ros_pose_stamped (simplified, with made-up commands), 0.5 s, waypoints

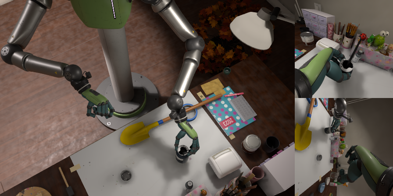R 586 49 263, 73 4 -68, 10 98 16, 29, tips 16 17 107, 16 77 108, 7 44 74, -10 41 66, -22 39 60. L 652 416 107, 72 -23 -66, -31 -95 -1, 46, tips 15 -15 124, 21 -72 125, 4 -79 125, -13 -74 122, -27 -72 109. Camera 1053 317 1387, -46 -6 -89, -8 100 -3
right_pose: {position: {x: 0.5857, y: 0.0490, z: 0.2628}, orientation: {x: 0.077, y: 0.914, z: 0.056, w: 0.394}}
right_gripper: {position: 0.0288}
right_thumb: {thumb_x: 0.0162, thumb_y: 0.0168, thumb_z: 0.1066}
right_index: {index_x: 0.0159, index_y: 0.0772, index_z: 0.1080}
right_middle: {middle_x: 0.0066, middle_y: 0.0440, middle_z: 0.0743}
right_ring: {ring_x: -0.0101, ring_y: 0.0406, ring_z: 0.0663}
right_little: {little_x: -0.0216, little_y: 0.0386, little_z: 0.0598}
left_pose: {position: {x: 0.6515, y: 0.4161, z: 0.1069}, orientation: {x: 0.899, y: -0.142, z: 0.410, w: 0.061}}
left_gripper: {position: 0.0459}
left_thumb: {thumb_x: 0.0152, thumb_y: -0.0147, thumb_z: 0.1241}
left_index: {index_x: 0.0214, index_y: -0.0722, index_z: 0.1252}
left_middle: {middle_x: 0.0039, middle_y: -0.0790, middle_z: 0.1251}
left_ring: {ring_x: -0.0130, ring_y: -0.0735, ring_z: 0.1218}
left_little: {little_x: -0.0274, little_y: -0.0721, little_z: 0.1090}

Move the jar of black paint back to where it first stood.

right_pose: {position: {x: 0.5856, y: 0.0489, z: 0.2629}, orientation: {x: 0.077, y: 0.914, z: 0.055, w: 0.394}}
right_thumb: {thumb_x: 0.0154, thumb_y: 0.0167, thumb_z: 0.1069}
right_index: {index_x: 0.0157, index_y: 0.0773, index_z: 0.1079}
right_middle: {middle_x: 0.0066, middle_y: 0.0438, middle_z: 0.0738}
right_ring: {ring_x: -0.0102, ring_y: 0.0407, ring_z: 0.0663}
right_little: {little_x: -0.0211, little_y: 0.0391, little_z: 0.0594}
left_pose: {position: {x: 0.6491, y: 0.4239, z: 0.0906}, orientation: {x: 0.899, y: -0.143, z: 0.410, w: 0.060}}
left_gripper: {position: 0.0318}
left_thumb: {thumb_x: 0.0157, thumb_y: -0.0197, thumb_z: 0.1236}
left_index: {index_x: 0.0209, index_y: -0.0747, index_z: 0.1252}
left_middle: {middle_x: 0.0039, middle_y: -0.0800, middle_z: 0.1251}
left_ring: {ring_x: -0.0125, ring_y: -0.0790, ring_z: 0.1218}
left_little: {little_x: -0.0274, little_y: -0.0800, little_z: 0.1100}
